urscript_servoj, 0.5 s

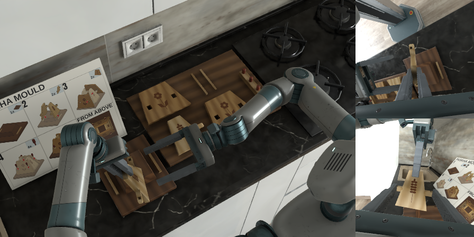R joints 76 10 -78 122 -147 37 -130, 452 287 187, 15 97 -17, 99 -15 -3, 100. L joints -27 115 41 107 135 -86 17, 465 373 208, -9 -36 -93, 25 89 -37, 13. Torso joints 640. Base. Camera -123 567 1430, 46 -29 -84, -51 -86 1
servoj([1.3255, 0.1828, -1.3684, 2.1236, -2.5603, 0.6392, -2.2694]) # right
rq_move(56) # right
servoj([-0.4760, 2.0149, 0.7097, 1.8696, 2.3574, -1.5065, 0.2885]) # left
rq_move(230) # left
set_torso([0.640])
set_base([0.000, 0.000, 0.0000])

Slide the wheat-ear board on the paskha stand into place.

servoj([1.3710, 0.1411, -1.3158, 2.1953, -2.5096, 0.9875, -2.0710]) # right
servoj([-0.6258, 2.1213, 0.7900, 1.7271, 2.3824, -1.6052, -0.1730]) # left
rq_move(255) # left
set_base([0.000, 0.000, 0.0002])
